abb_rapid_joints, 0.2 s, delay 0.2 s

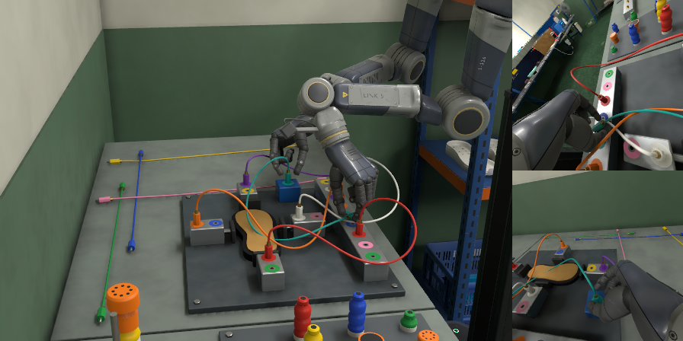R joints 36 17 -81 81 12 -31 64, 474 74 82, 2 68 -74, 100 -7 -4, 11, tips 15 29 124, 15 66 125, 7 44 74, -9 40 66, -21 39 59. L joints -32 16 33 80 -40 -115 120, 371 269 68, -1 -1 -100, 63 -78 0, 10, tips 15 -29 124, 15 -64 125, 6 -44 74, -10 -40 66, -21 -39 60. Torso joints 731. Base. Camera 590 1328 593, -3 -93 -38, -100 4 0
T_ROB_R: MoveAbsJ [36.3,16.5,-80.5,80.6,11.8,-31.4,64.3], vmax, fine, tool0;
T_ROB_R: g_MoveTo 10.9;
T_ROB_R: Set_thumb [15.0,28.7,124.3];
T_ROB_R: Set_index [15.4,65.5,125.2];
T_ROB_R: Set_middle [6.7,43.5,74.0];
T_ROB_R: Set_ring [-9.5,40.1,66.3];
T_ROB_R: Set_little [-20.8,39.1,59.4];
T_ROB_L: MoveAbsJ [-31.8,16.4,33.2,79.6,-40.0,-114.9,119.8], vmax, fine, tool0;
T_ROB_L: g_MoveTo 9.9;
T_ROB_L: Set_thumb [14.7,-28.9,124.2];
T_ROB_L: Set_index [15.1,-63.8,125.2];
T_ROB_L: Set_middle [6.1,-43.8,74.4];
T_ROB_L: Set_ring [-9.6,-40.4,66.0];
T_ROB_L: Set_little [-21.3,-38.7,59.5];
Set_torso [731.3];
Set_base [0.0,0.0,0.0];

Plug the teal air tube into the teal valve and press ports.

T_ROB_R: MoveAbsJ [36.3,16.6,-80.5,80.7,11.8,-31.5,64.3], vmax, fine, tool0;
T_ROB_R: g_MoveTo 10.7;
T_ROB_R: Set_thumb [14.9,28.8,124.3];
T_ROB_R: Set_index [15.4,66.1,125.0];
T_ROB_R: Set_middle [6.6,43.6,74.2];
T_ROB_R: Set_ring [-9.5,40.2,66.3];
T_ROB_R: Set_little [-20.6,39.0,59.5];
T_ROB_L: MoveAbsJ [-31.4,29.9,51.5,67.7,-53.0,-115.3,102.3], vmax, fine, tool0;
T_ROB_L: g_MoveTo 10.1;
T_ROB_L: Set_thumb [14.8,-28.5,124.3];
T_ROB_L: Set_index [14.5,-64.5,125.2];
T_ROB_L: Set_middle [5.7,-43.5,74.3];
T_ROB_L: Set_ring [-9.6,-40.4,66.2];
T_ROB_L: Set_little [-21.1,-38.6,59.5];
Set_base [-0.1,0.1,0.0];
